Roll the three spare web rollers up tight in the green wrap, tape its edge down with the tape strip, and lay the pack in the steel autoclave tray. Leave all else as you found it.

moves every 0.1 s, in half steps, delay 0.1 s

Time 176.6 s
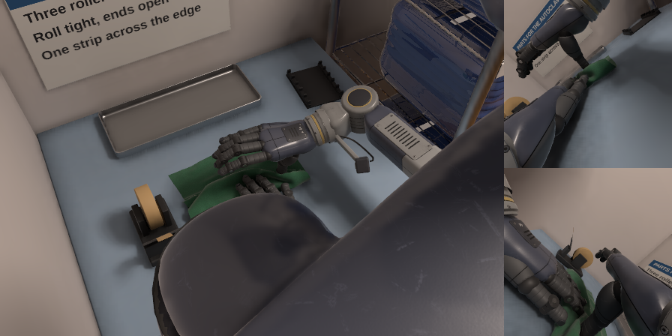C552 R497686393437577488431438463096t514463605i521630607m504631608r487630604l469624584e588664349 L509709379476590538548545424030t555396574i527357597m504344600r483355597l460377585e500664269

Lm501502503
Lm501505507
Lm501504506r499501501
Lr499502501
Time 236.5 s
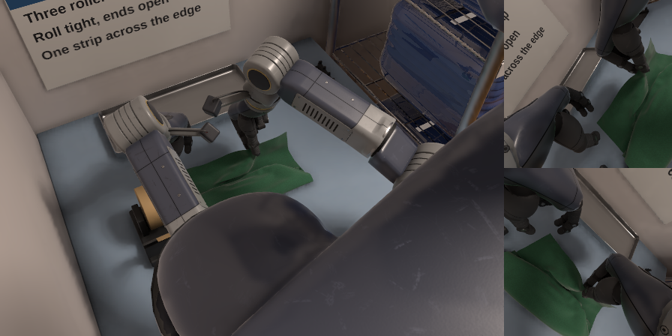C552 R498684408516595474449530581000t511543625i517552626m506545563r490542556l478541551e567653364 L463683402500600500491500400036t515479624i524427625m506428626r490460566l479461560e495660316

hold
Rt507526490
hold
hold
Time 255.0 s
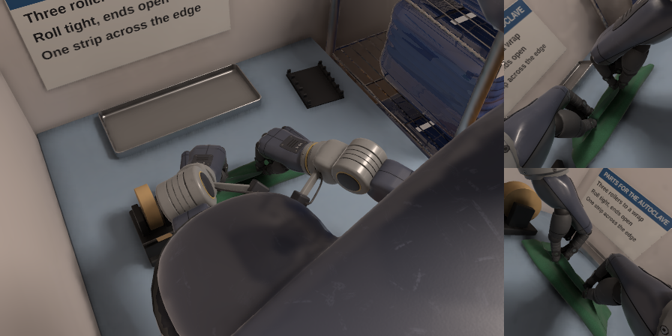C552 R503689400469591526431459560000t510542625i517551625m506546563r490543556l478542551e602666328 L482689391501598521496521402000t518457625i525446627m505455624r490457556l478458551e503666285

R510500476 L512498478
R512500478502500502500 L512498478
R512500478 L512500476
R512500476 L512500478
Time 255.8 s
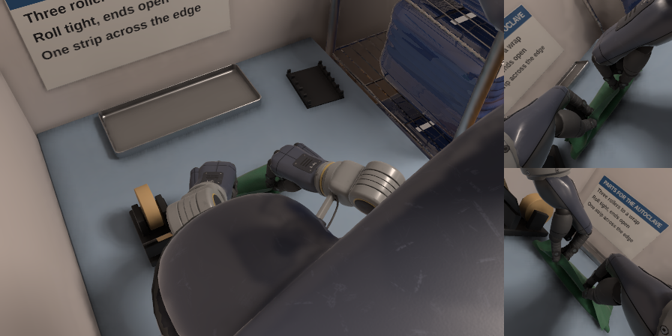C552 R508689390467590528432457559000t510542625i517551625m506546563r490543556l478542551e609664320 L487689381501598521496521402000t518457625i525446627m505455624r490457556l478458551e505665274

L502500498
hold
hold
hold
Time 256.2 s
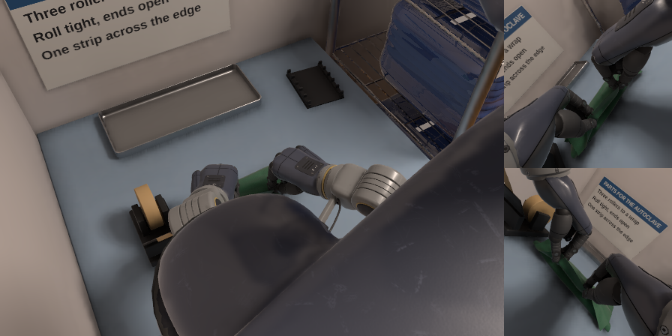C552 R508689389467590528432457559000t510542625i517551625m506546563r490543556l478542551e610664319 L487689380501598521496521402000t518457625i525446627m505455624r490457556l478458551e505665273

R502498498502500502500
R503500495 L503500495502500500500
R505504491 L506502489504500499500
R506506487 L508504485508500499500
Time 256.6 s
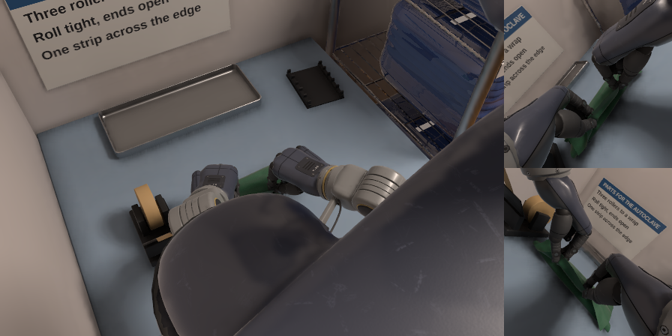C552 R508690388467590529432456558000t510542625i517551625m506546563r490543556l478542551e610663318 L487690380501598522496522402000t518457625i525446627m505455624r490457556l478458551e505665271

R508506486 L507504483510500500500
R506508489 L506504485508500501500
R505510491 L504506489506500499500
R503512493 L503506491506500499500
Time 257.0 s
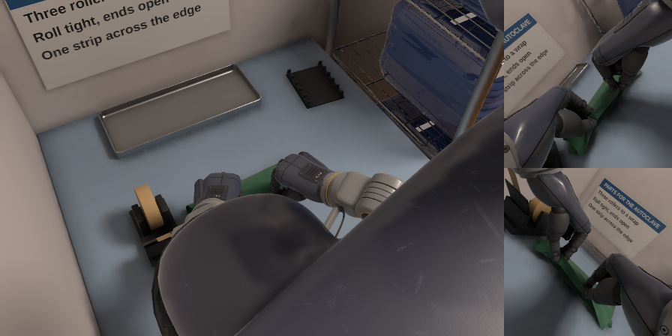C552 R509691386466590529432455558000t510542625i517551625m506546563r490543556l478542551e612663317 L489690377501596527496527404000t518457625i525446627m505455624r490457556l478458551e506663266

R504512497 L503506493506500499500
R502510498 L501504496
R502506498
L502500498
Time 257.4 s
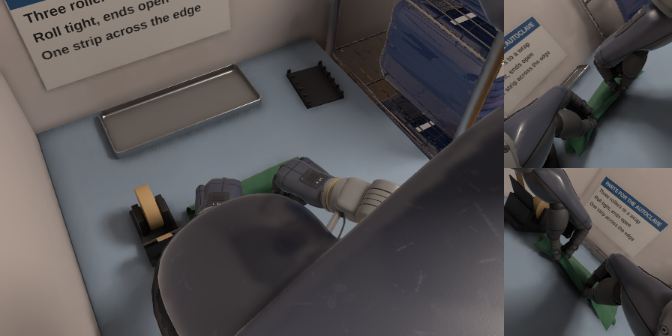C552 R510694385466590529432456558000t510542625i517551625m506546563r490543556l478542551e612662316 L489692376502595531496531405000t518457625i525446627m505455624r490457556l478458551e506662263

hold
hold
hold
R502488500 L502490498
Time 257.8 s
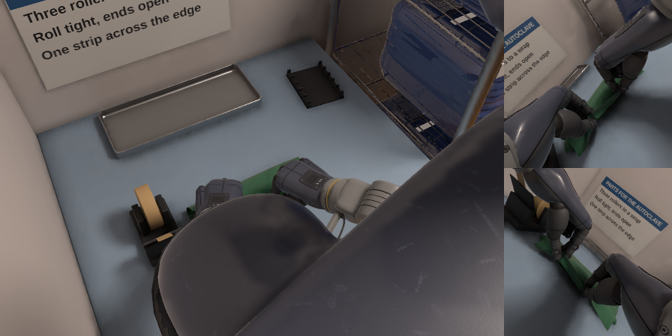C552 R510694385466590529432456559000t510542625i517551625m506546563r490543556l478542551e612662316 L489692376502595531496531405000t518457625i525446627m505455624r490457556l478458551e506662263

R502478498 L502482498
R500474498 L502480500
R500474500 L500480502496500501500
R500472502 L501478504492502501500
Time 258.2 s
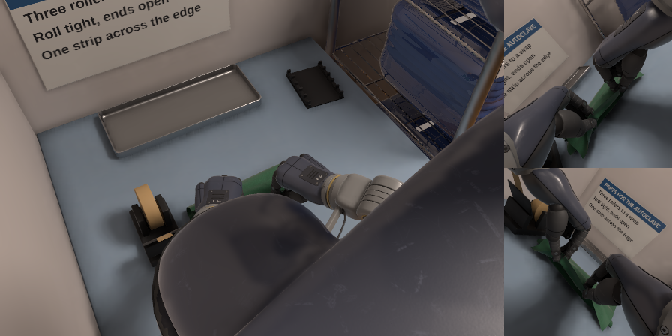C552 R510690385467590529432456559000t510542625i517551625m506546563r490543556l478542551e612662316 L489689376502595531496531405000t518457625i525446627m505455624r490457556l478458551e506663263

R498474502502500502500 L499478504492502501500
R500478498 L500480500492500501500
R503482493 L503482495494498501500
R506484487500500502500 L506484489496500499500
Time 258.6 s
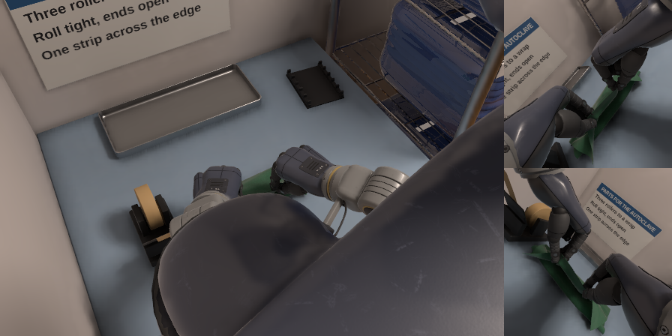C552 R509685386466589530432455558000t510542625i517551625m506546563r490543556l478542551e612663317 L489685377501597525495525403000t518457625i525446627m505455624r490457556l478458551e506664268

R507486483 L508486486496500501500
R509488482502500502500 L508488485496500501500
R508488486 L508488486
L505492491498500500500
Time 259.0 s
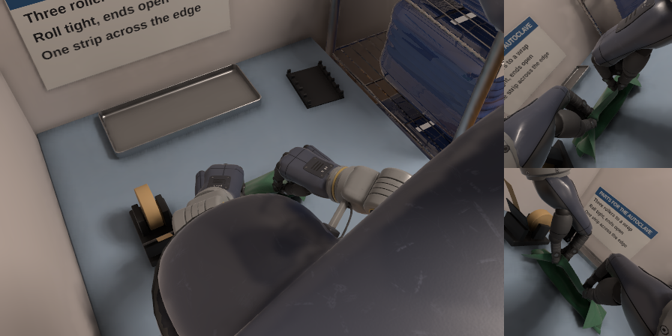C552 R511682383465589531433453558000t510542625i517551625m506546563r490543556l478542551e614662315 L490682374501598522495522403000t518457625i525447627m505455624r490457556l478458551e506664268

R502498498
hold
hold
hold
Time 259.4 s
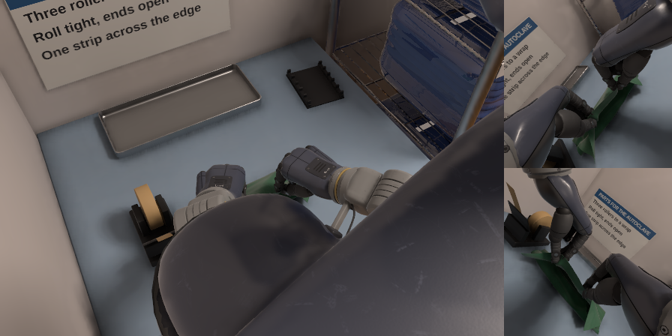C552 R511681382465588531433453558000t510542625i517551625m506546563r490543556l478542551e614661314 L491681373501598521495521402000t518457625i525446627m505455624r490457556l478458551e506664268

hold
hold
hold
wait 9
R499490504 L499492506
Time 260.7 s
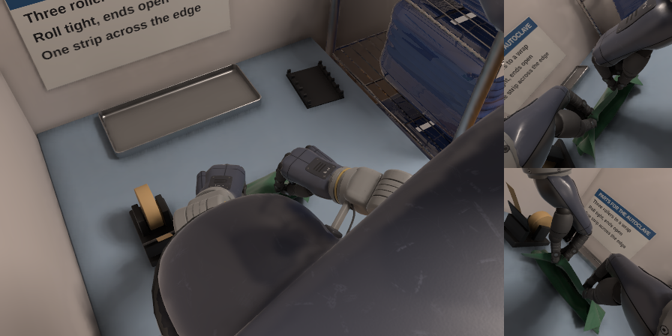C552 R511681382465588531433453558000t510542625i517551625m506546563r490543556l478542551e614661314 L491681373501598521495521402000t518457625i525446627m505455624r490457556l478458551e506664268

R494482511 L496484513
R492480515 L492482515
R493482517497500496500 L492482515
R492482515495500495500 L494482513
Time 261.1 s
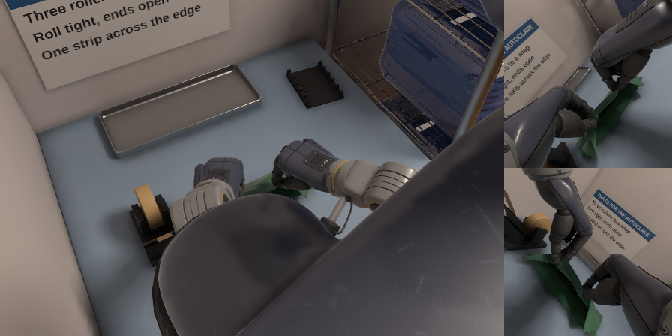C552 R510678385465589531433454558000t510542625i517551625m506546563r490543556l478542551e611663318 L489678376501598521495521402000t518457625i525447627m505455624r490457556l478458551e505665274

R493482509495500495500 L495484509
R500484500 L500484500
R505486491 L503484493
R505490491 L505490493
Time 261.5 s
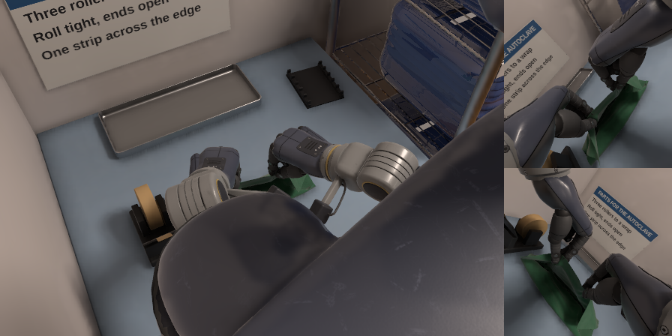C552 R509675387468591528431457559000t510542625i517551625m506546563r490543556l478542551e609664321 L489675378501598521495521402000t518457625i525447627m505455624r490457556l478458551e504666276

hold
hold
hold
hold
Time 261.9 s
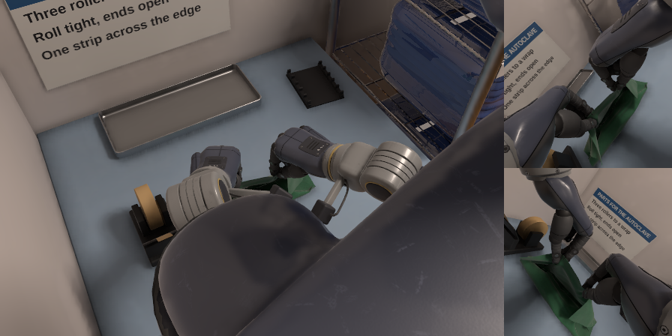C552 R509674386468590528431457559000t510542625i517551625m506546563r490543556l478542551e609664321 L489674377501598521495521402000t518457625i525447627m505455624r490457556l478458551e504666276

hold
hold
hold
hold
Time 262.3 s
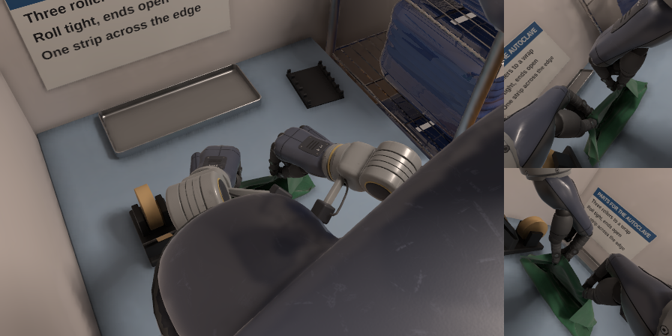C552 R509674386468590528431457559000t510542625i517551625m506546563r490543556l478542551e609664321 L489674377501598521495521402000t518457625i525447627m505455624r490457556l478458551e504666276

hold
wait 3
R501494496 L502498498
R503490491 L501496496
R505488491
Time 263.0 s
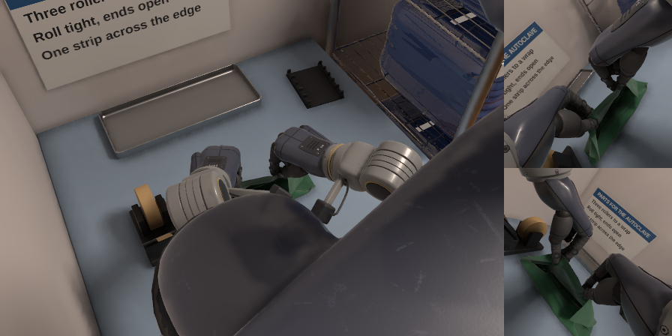C552 R509673386468590528431457559000t510542625i517551625m506546563r490543556l478542551e609664321 L489674377501598521495521402000t518457625i525447627m505455624r490457556l478458551e504666276

R505486491 L502496498
R503486491 L502496498
R503488491 L502496498
hold
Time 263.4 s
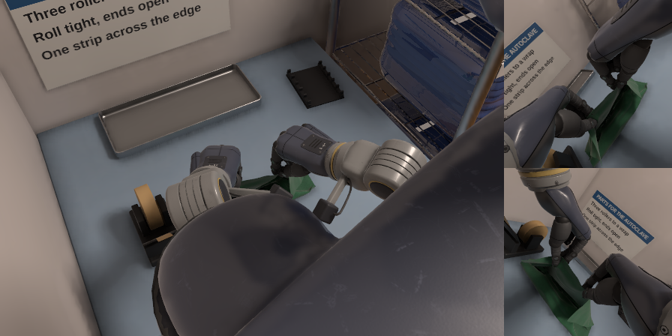C552 R510670384468590528432457559000t510542625i517551625m506546563r490543556l478542551e609664321 L489673377501598521495521402000t518457625i525447627m505455624r490457556l478458551e504666276

L502498498
hold
hold
hold
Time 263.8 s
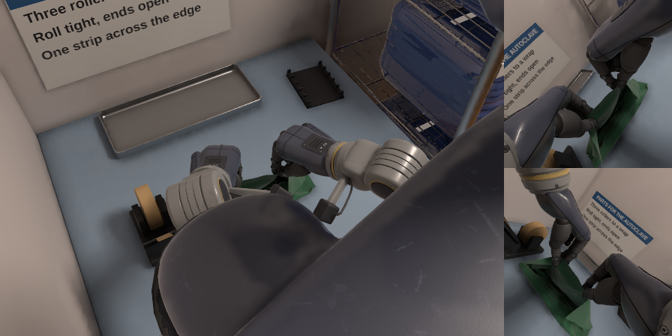C552 R510670384468590528431457559000t510542625i517551625m506546563r490543556l478542551e609664321 L489673377501598521495521402000t518457625i525447627m505455624r490457556l478458551e504666276

hold
hold
hold
hold
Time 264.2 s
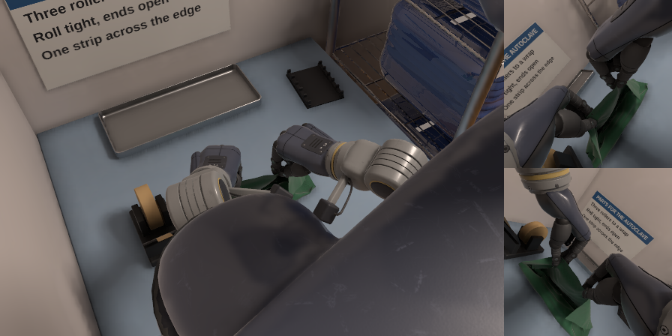C552 R510670384468590528431457559000t510542625i517551625m506546563r490543556l478542551e609664321 L489673377501598521495521402000t518457625i525447627m505455624r490457556l478458551e504666276

hold
hold
hold
hold
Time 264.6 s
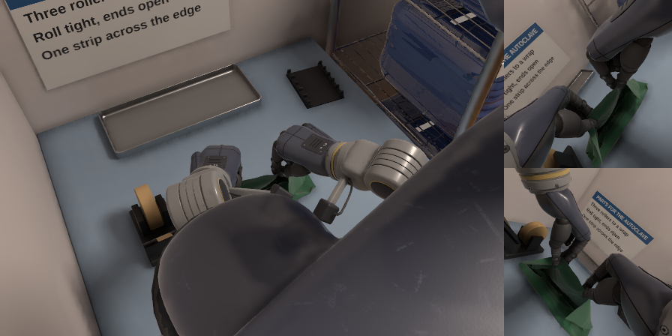C552 R510670384468590528431457559000t510542625i517551625m506546563r490543556l478542551e609664321 L489673377501598521495521402000t518457625i525447627m505455624r490457556l478458551e504666276

hold
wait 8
R506510487 L506508489
R512520478 L512518478
R514524473 L514520475
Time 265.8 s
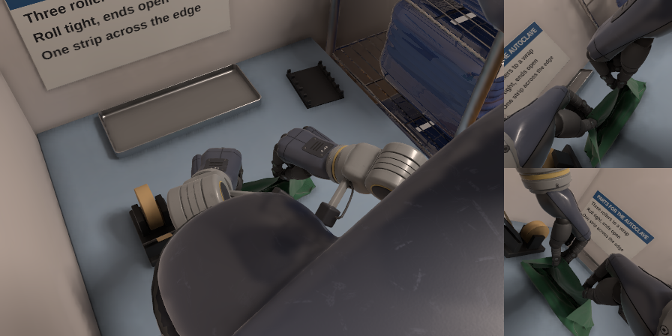C552 R511672382468591528431458559000t510542625i517551625m506546563r490543556l478542551e610664320 L490675376501598521495521402000t518457625i525447627m505455624r490457556l478458551e504665275

R512526474 L512522478
R512530478 L509524480
R511530482 L507524483
R509530482 L508526486
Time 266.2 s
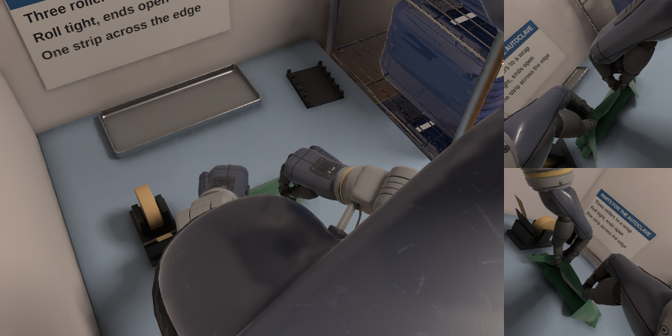C552 R514679377468590528431457559000t510542625i517551625m506546563r490543556l478542551e617660313 L492680371501598521495521402000t518457625i525447627m505455624r490457556l478458551e506663265

R508532485 L508528488
R506534487 L506528489
R505532491 L505526491e494492479
R505532493500500502500 L503528495502500500500e493494481
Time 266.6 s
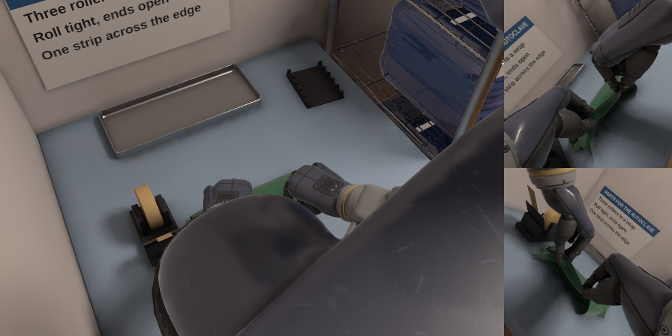C552 R515686374468590528431457559000t510542625i517551625m506546563r490543556l478542551e619658309 L494687369501598521495521402000t518457625i525447627m505455624r490457556l478458551e506661260

R504530497503500504500 L502528498504500499500
R502528500 L500526498504500499500
R500526500503500504500 L500522498504500499500
R500516498 L500514500
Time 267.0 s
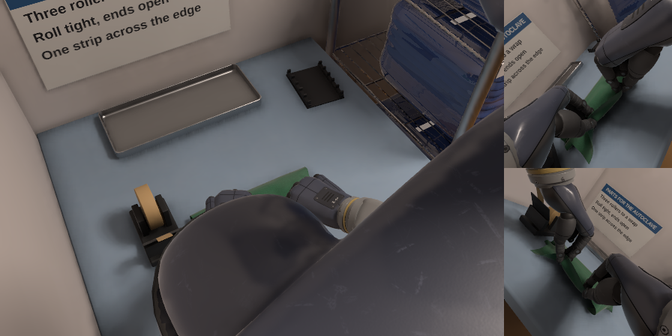C552 R515693374466589530432455558000t510542625i517551625m506546563r490543556l478542551e619658307 L494693369502597523496524403000t518457625i525447627m505455624r490457556l478458551e506660257

R502504498
hold
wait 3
R500500500
R500500502
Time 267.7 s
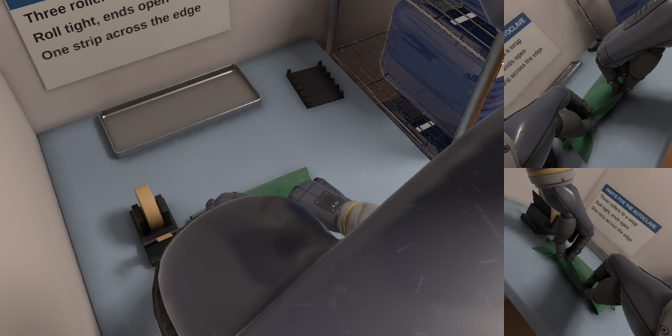C552 R515693374465589530433454558000t510542625i517551625m506546563r490543556l478542551e619657306 L494693369502597524496524403000t518457625i525447627m505455624r490457556l478458551e506660257

hold
hold
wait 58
R501498496t506515496i502488495 L502500498498500500500i497510497
Rt506507498i501495498m500498503r500498502l500499501 L501502496494500501500t498496498i498505498m501497500r500501502l500501501
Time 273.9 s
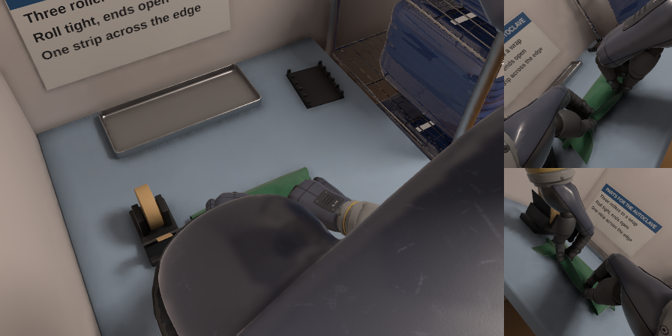C552 R515693374465589530433454558000t510542625i517551625m506546563r490543556l478542551e619657306 L494693369502597524496524403000t518457625i525446627m505455624r490457556l478458551e506660257

R503500495t505496500i499505500m500496506r500499504l501499503 L501500496494500503500t497506499i499496499m501488501r500501504l500501503
R503500493t505489500i498511500m500499507r500498509l501498507 L501500496494500503500t497511500i499492500m501485501r500502509l501502507
R503498493t505489499i498511500m500500506l501498507 L501500496492500501500t496513500i499489500m500483502l501502507
R505500491i499508500m500500504r500499505 L503500495492500499500t498509500i499494499r500501505
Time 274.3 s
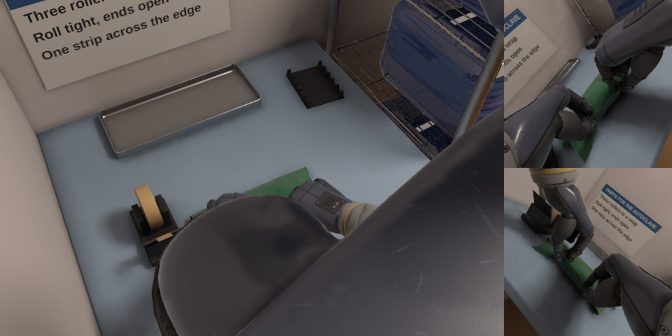C552 R515693373465589530433454558000t514536625i516557625m506543569r490541562l479540556e619657305 L494694368500598519495519402006t516464624i524441626m506443625r490459562l479460556e505661258

R508500485i500503500m500499503 L508500486492500501500t500503500i499499499m500497500r500500502
R512498476t500499500m500500502r500500501 L512500476492500501500
R514496473m500501502 L514496473t500499500i500501500r500500501
R514490477 L512488476498500500500
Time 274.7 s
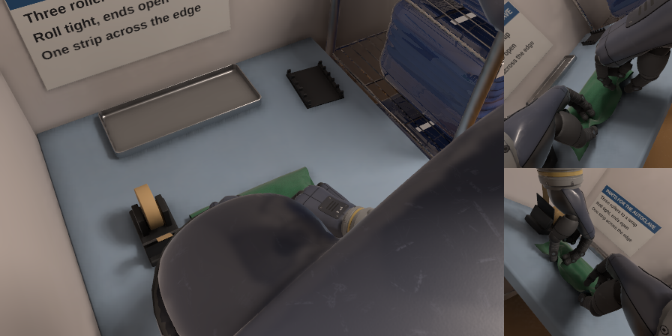C552 R517693370465589530433454558006t515532624i516562625m506543573r490541565l479539559e621655302 L495694365500599513495513401016t515469624i523438625m506437625r490459566l479461559e505661257

R511478484i500499500e517490493 L507474483500496500500
R516468497500502498500t500496500i499504500 L502466489504494499500
R542470521493508493500 L501476494
R568476541486514490500
